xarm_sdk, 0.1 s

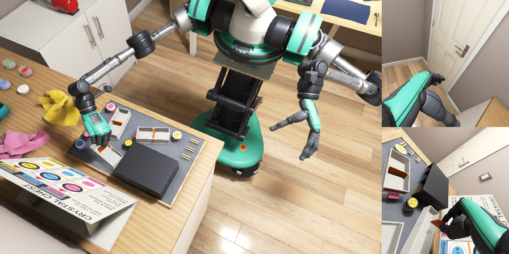R 694 -312 108, 35 0 -94, 28 96 11, 0, tips 15 39 124, 17 52 126, 7 45 64, -10 42 58, -22 41 52. L 499 280 294, 66 -37 -65, -36 -92 17, 96, tips 15 12 123, 21 -106 124, 4 -106 125, -13 -107 122, -28 -104 102. Base. Camera 960 190 976, -47 -24 -85, -45 89 0
right.set_servo_cartesian([694.3, -311.7, 108.2, 173.5, 19.7, 161.7])
right.set_gripper_position(0)
right.move_thumb(15.0, 38.8, 124.2)
right.move_index(16.5, 51.8, 125.7)
right.move_middle(6.6, 44.6, 64.2)
right.move_ring(-9.7, 41.6, 57.6)
right.move_little(-21.7, 41.2, 52.1)
left.set_servo_cartesian([499.4, 280.1, 293.8, 165.6, -47.8, -10.4])
left.set_gripper_position(850)
left.move_thumb(15.0, 12.0, 123.1)
left.move_index(21.1, -105.7, 124.2)
left.move_middle(4.0, -106.2, 125.3)
left.move_ring(-12.6, -106.9, 121.5)
left.move_little(-28.2, -104.4, 102.2)
base.move(0.0, 0.0, 0.0)

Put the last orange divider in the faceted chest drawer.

right.set_servo_cartesian([695.1, -314.9, 92.7, 173.6, 19.6, 162.3])
right.move_thumb(16.0, 45.5, 121.8)
right.move_index(17.7, 45.2, 123.0)
right.move_middle(6.6, 44.5, 64.7)
right.move_ring(-9.9, 41.3, 57.8)
right.move_little(-21.0, 40.4, 52.7)
left.set_servo_cartesian([499.0, 280.2, 294.2, 165.6, -47.9, -10.4])
